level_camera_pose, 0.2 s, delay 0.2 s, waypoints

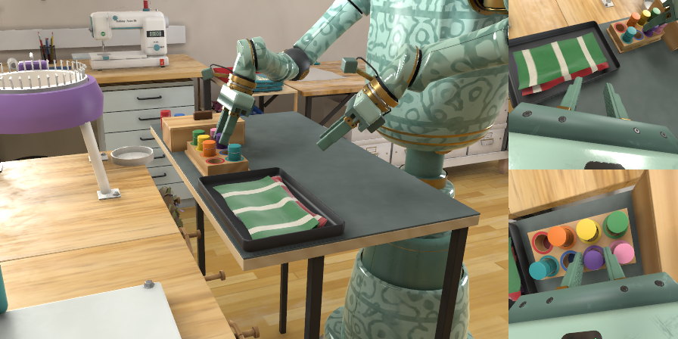R -77 370 1197, -35 93 -13, -36 0 93, 35. L 143 304 969, -69 71 16, 24 1 97, 39. Base. Camera 427, 0 35 94, 100 -1 0
R481593549465593487464500593035 L536576492431571516524501597039 B500500500

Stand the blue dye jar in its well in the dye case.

R481590549465593486464500593035
